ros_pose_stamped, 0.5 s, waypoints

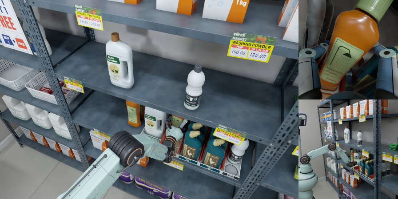R 772 -206 140, 100 -2 -1, -2 -100 -3, 91, tips 0 -55 148, 44 28 147, -45 29 147. Base. Camera -40 -375 1071, 66 30 -69, 41 -91 0
pose: {position: {x: 0.7720, y: -0.2058, z: 0.1398}, orientation: {x: -0.709, y: 0.018, z: -0.705, w: 0.003}}
gripper: {position: 0.0915}
thumb: {thumb_x: 0.0000, thumb_y: -0.0553, thumb_z: 0.1482}
index: {index_x: 0.0442, index_y: 0.0282, index_z: 0.1471}
middle: {middle_x: -0.0448, middle_y: 0.0293, middle_z: 0.1469}
base: {forward: 0.0000, left: 0.0000, turn_left: 0.000}

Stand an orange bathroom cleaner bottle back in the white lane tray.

pose: {position: {x: 0.7722, y: -0.2059, z: 0.1463}, orientation: {x: -0.708, y: 0.018, z: -0.706, w: 0.003}}
gripper: {position: 0.0769}
thumb: {thumb_x: 0.0000, thumb_y: -0.0229, thumb_z: 0.1433}
index: {index_x: 0.0323, index_y: 0.0044, index_z: 0.1439}
middle: {middle_x: -0.0326, middle_y: 0.0083, middle_z: 0.1441}
